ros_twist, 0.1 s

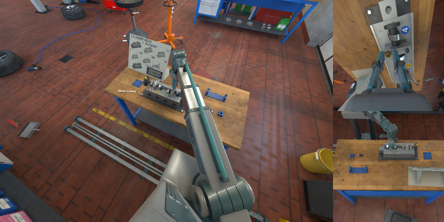R 558 407 161, 0 0 -100, -98 20 0, 21. Base. Head 27 60. Camera 14 200 777, 45 23 -87, 46 -89 0

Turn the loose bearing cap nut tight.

twist: {linear: {x: 0.000, y: 0.000, z: 0.000}, angular: {x: 0.00, y: 0.00, z: 2.10}}
gripper: {position: 0.021}
cmd_vel: {linear: {x: 0.000, y: 0.000}, angular: {z: 0.00}}
head: {pan: 0.00, tilt: 0.00}
